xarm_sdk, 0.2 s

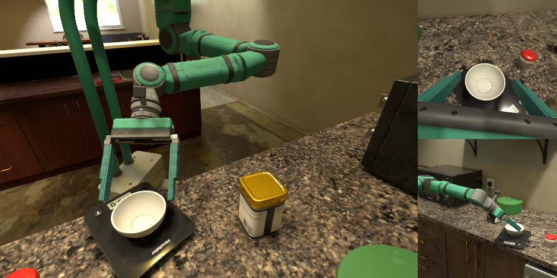R 259 -685 92, 21 -73 -66, -96 -28 0, 128. Camera 500 -946 408, -26 82 -50, 96 29 -3
arm.set_servo_cartesian([258.5, -685.1, 92.3, 179.7, -49.1, -73.7])
arm.set_gripper_position(849)

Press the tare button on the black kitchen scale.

arm.set_servo_cartesian([227.7, -673.0, 106.1, 179.7, -49.1, -75.7])
